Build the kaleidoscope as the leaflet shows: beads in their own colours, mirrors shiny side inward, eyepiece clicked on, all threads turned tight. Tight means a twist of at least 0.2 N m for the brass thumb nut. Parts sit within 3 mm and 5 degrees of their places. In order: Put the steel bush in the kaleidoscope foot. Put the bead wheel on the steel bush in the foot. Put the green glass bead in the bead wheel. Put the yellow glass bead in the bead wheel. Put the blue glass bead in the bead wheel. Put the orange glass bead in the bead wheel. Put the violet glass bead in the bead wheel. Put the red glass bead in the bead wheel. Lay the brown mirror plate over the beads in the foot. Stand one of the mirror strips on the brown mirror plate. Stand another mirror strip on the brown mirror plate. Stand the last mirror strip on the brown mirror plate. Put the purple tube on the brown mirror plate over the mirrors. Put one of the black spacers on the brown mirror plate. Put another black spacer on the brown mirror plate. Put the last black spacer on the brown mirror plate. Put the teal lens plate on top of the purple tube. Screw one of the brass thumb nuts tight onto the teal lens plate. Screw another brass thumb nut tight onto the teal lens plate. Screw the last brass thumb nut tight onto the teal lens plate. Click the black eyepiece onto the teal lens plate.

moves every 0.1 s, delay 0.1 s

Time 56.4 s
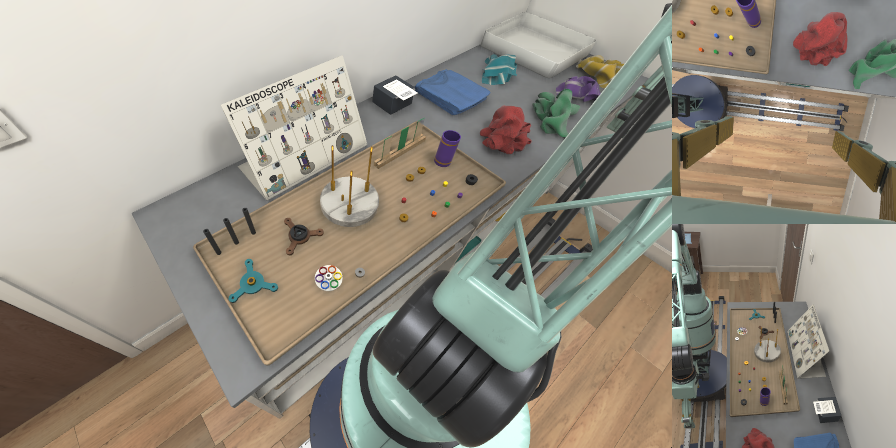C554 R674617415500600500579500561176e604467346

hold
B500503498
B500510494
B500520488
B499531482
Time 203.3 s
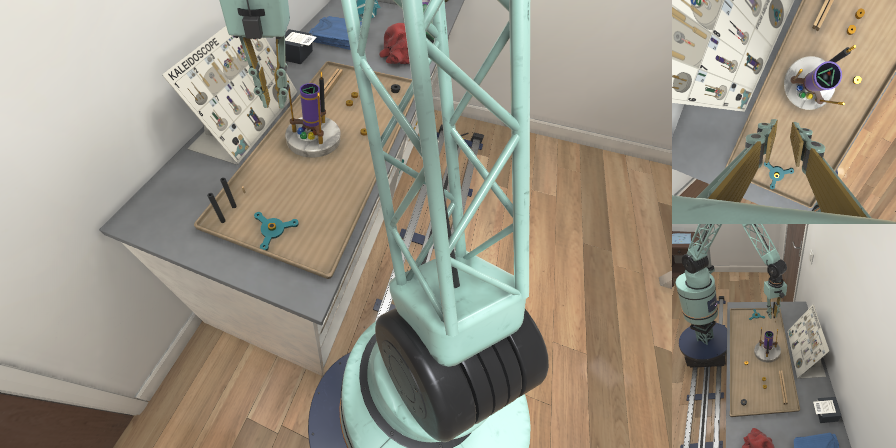C554 R456619434501600502600499496028e495457353

R465516452498486501500
R465516452498487501500
R465518452498488501500
R466520453498489501500
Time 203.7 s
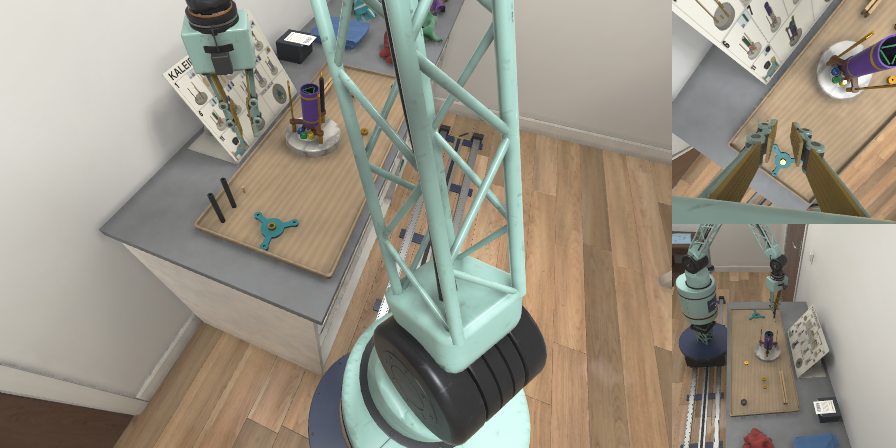C554 R441626413501600502598499519028e486455345

R470522459498493501500
R476521467498496502500
R485519480
R493515492
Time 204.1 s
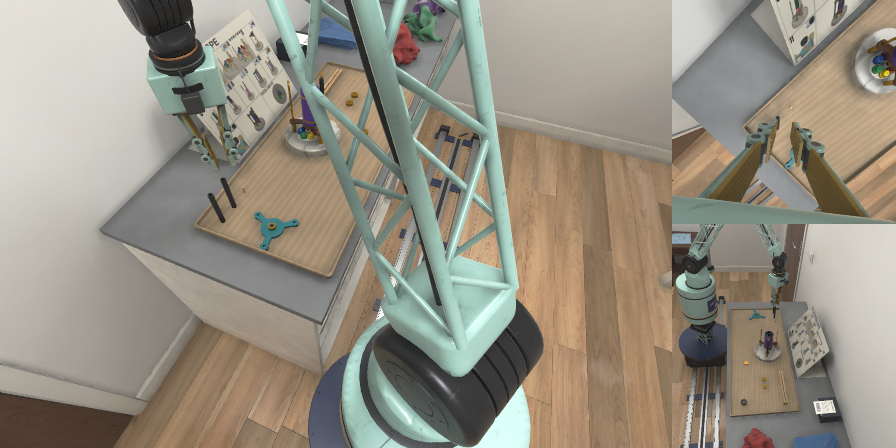C554 R428635395501600502595498530028e476457340

R498511498
R500506499
hold
hold
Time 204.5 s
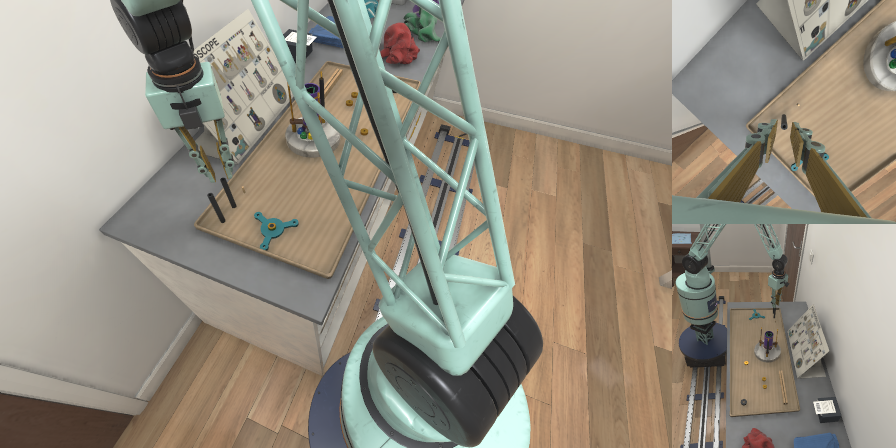C554 R426640393500600501595500531028e473459342

hold
R500507500
R500514501
R500516501
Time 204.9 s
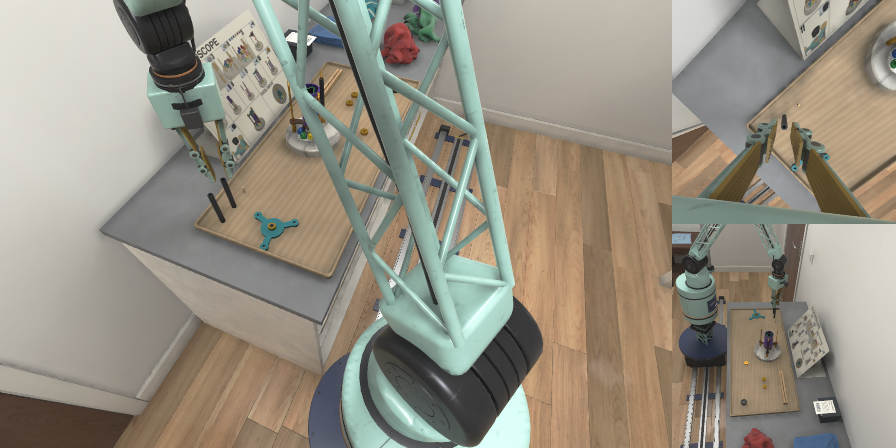C554 R426641393500600500595500531028e472460343

R500514500
R500509500
R499505500
hold
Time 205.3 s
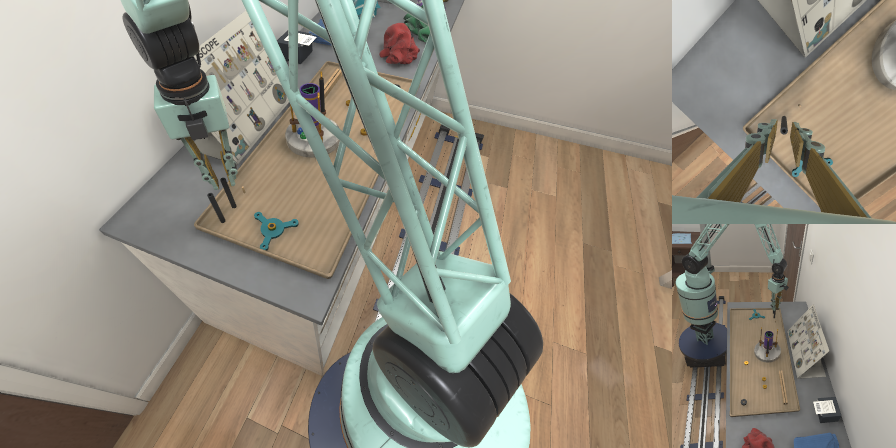C554 R427647393500600500595500531028e470463346

hold
hold
R500500500500500500480
hold
hold
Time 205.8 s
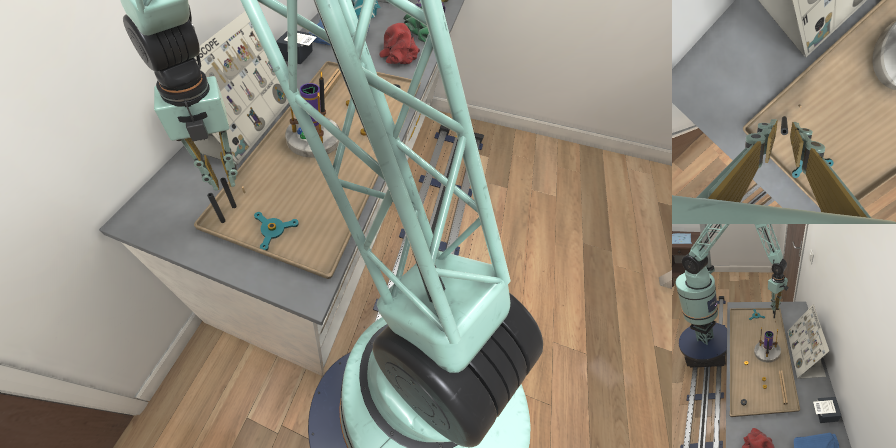C554 R426647393500600500595500531028e469463346

hold
hold
hold
hold
R500500500500500500504
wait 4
R500492500
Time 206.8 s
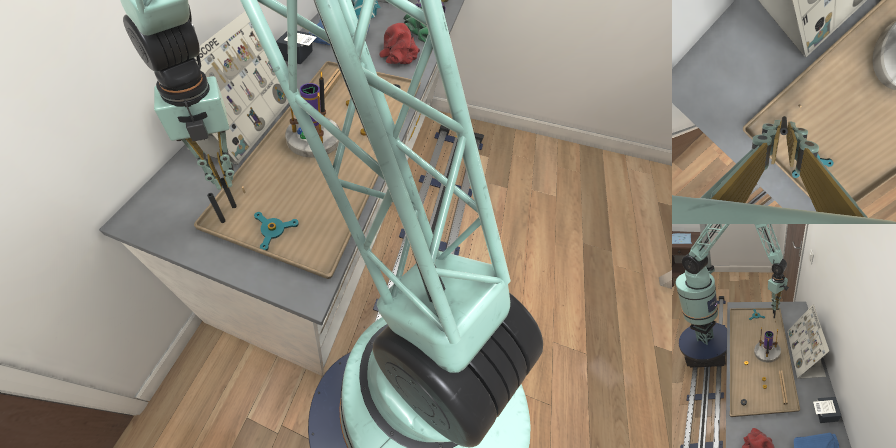C554 R426647393500600500595500531013e469463346

R500482500
R501467500
R500459501
R502462502499499499500
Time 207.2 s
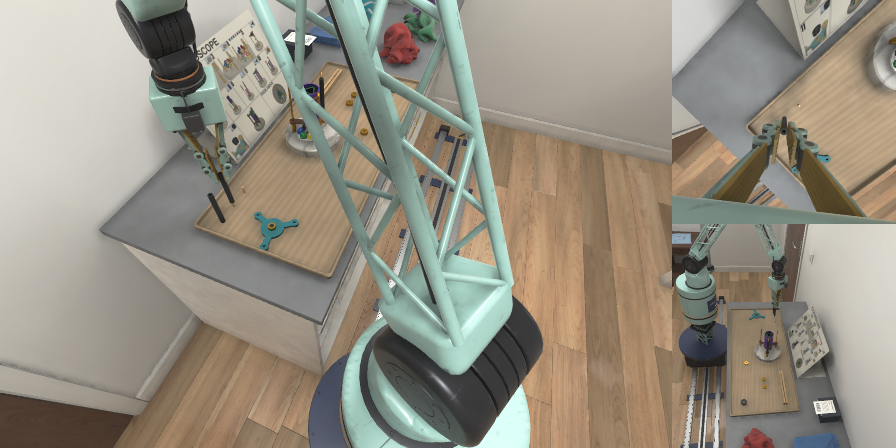C554 R427640393499600501595500531013e474459341

R504471508499497499500
R510473521499492499500
R518470534499486499500
R523469543500482500500
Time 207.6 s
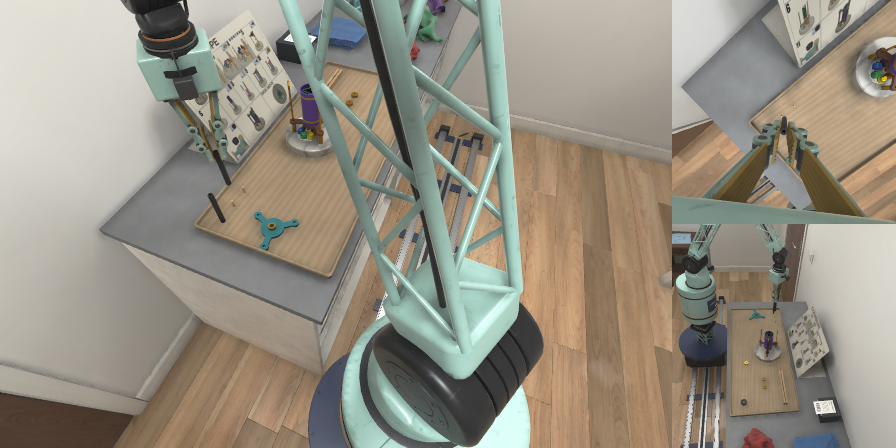C554 R429625397500600500593500536013e481453336

R525470548500480500500
R526472550501480499500
R527473551501480499500
R527473551502480499500
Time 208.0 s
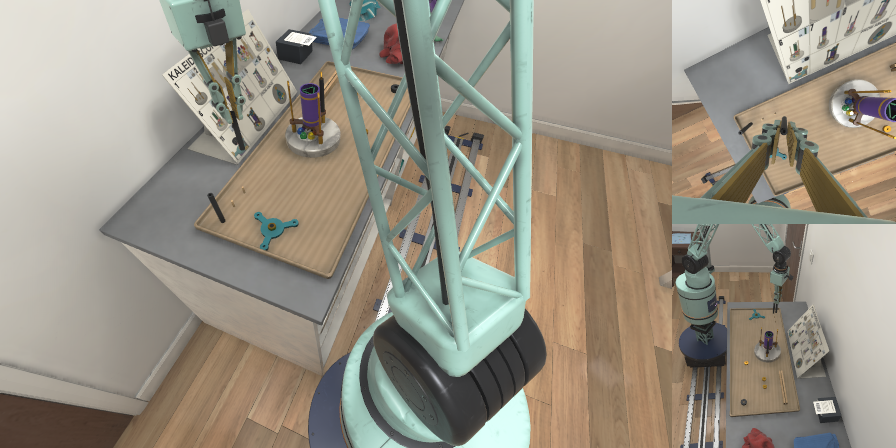C554 R439611417499600499579502561013e490452341

R527474552502481499500
R527476552502482499500
R528477553502482499500
R528478552502483499500
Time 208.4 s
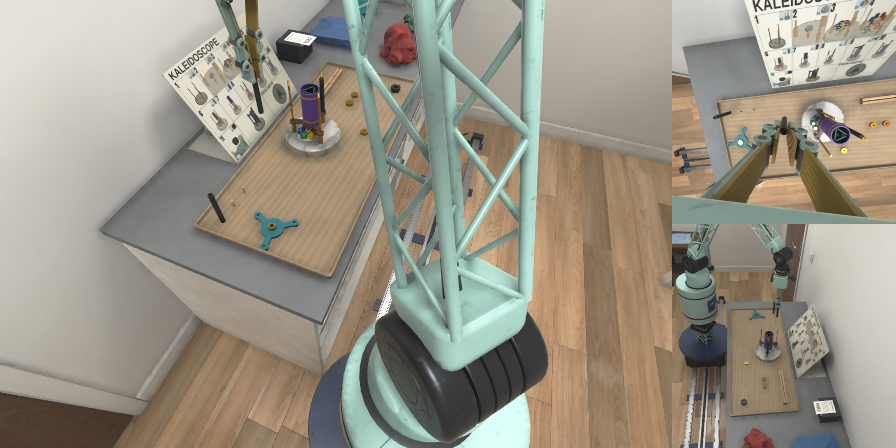C554 R450599439498600499558502581013e497454349

R527482551502486499500
R524489545501491499500
R519496535501495499500
R510506520
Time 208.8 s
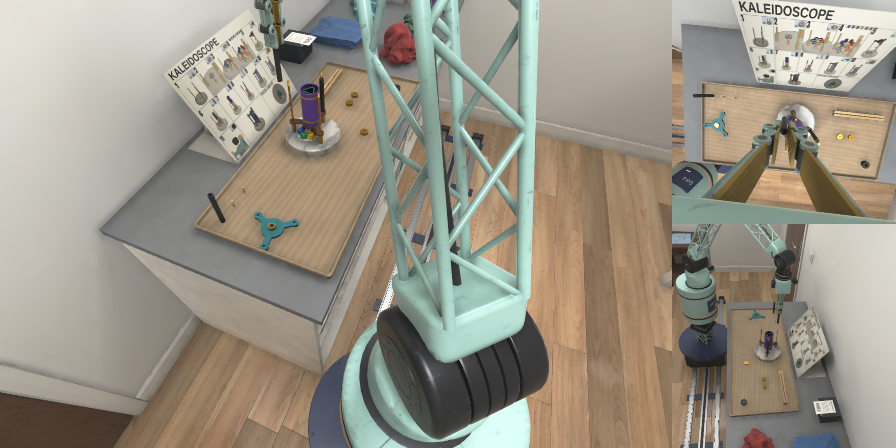C554 R462591460498600498540502591013e501459360

R504511507
R500510502
R500505500502500499500
hold
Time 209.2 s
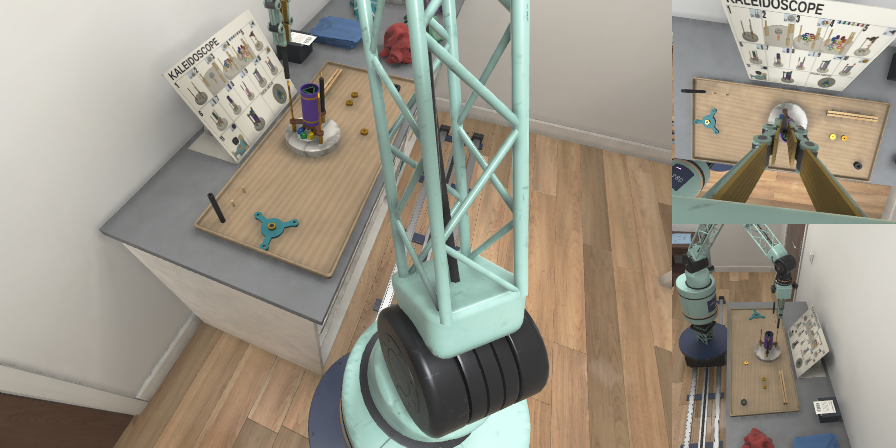C554 R464594465499600499539501592013e501462364

hold
hold
hold
R500500501
hold
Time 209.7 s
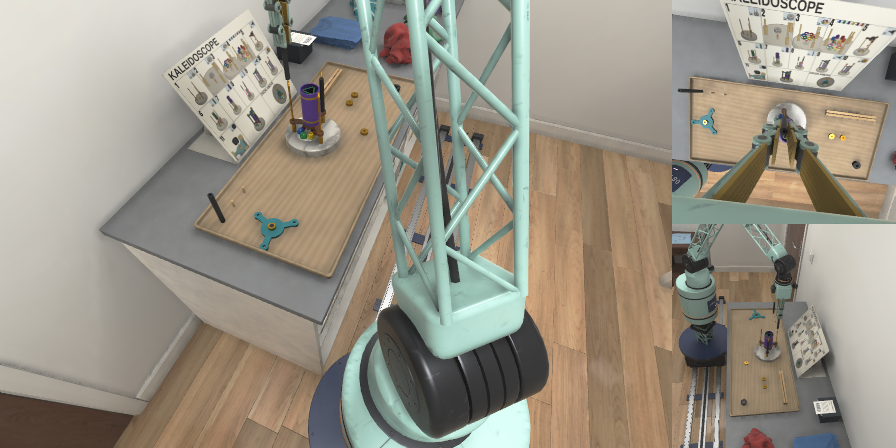C554 R464595465500600500539500592013e501462363

R500500501
hold
hold
hold
R500503499
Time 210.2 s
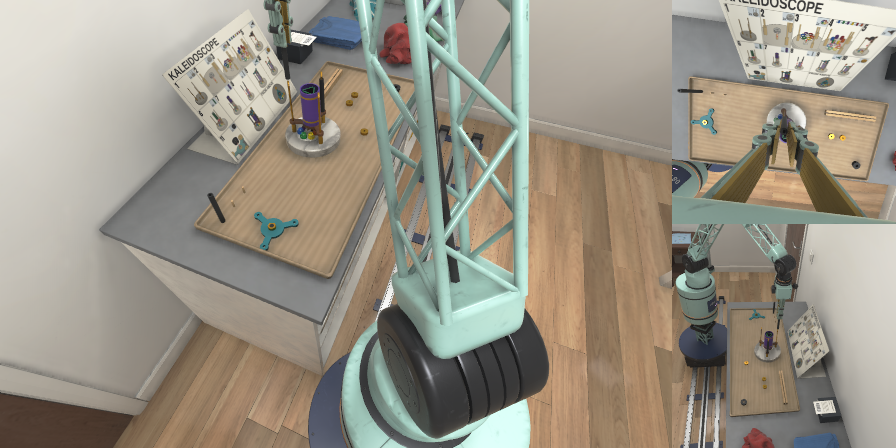C554 R464595466500600500539500592013e501462364

R500505499499500500500
R500506500
R500506500
R500505500
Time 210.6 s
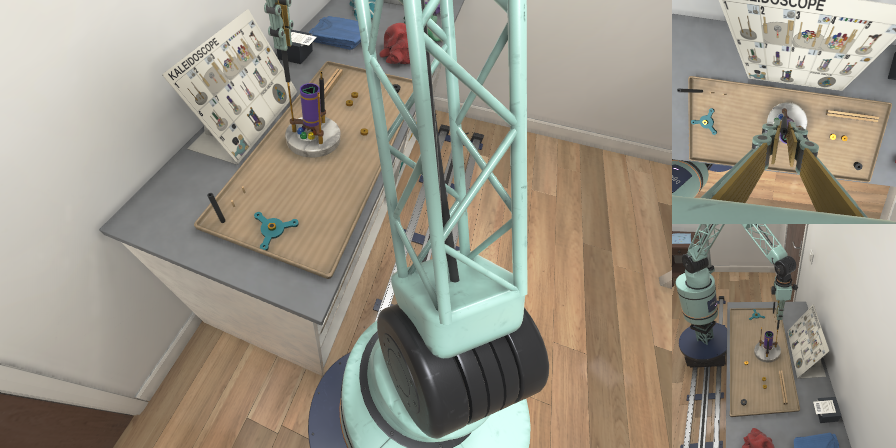C554 R464597465500600499539501592013e501462364

hold
hold
R500500500
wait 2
R500506500
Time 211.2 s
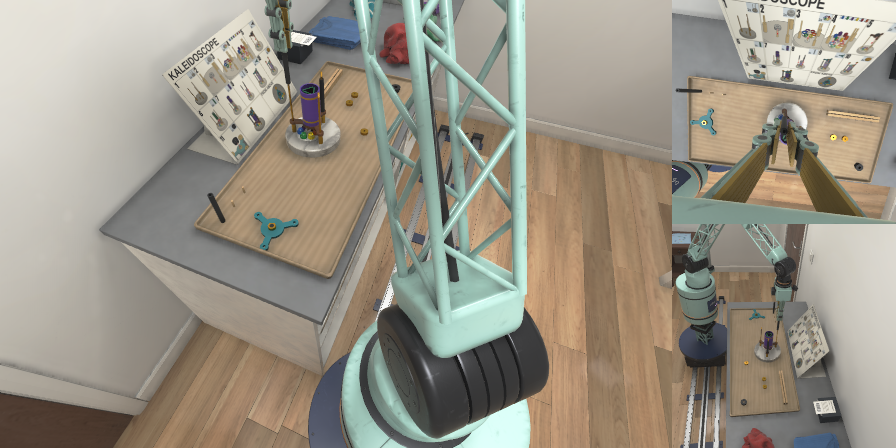C554 R464598465500600499539501592013e501463365

R500513500
R500520500
R500522500
R500523500
